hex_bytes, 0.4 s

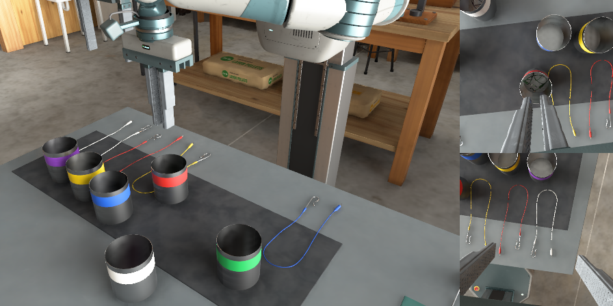R -285 304 927, 0 100 0, -81 0 59, 128. L -130 367 693, 0 100 0, -83 0 56, 14. Camera 555, 0 54 84, 100 0 0

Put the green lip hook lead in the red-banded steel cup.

done
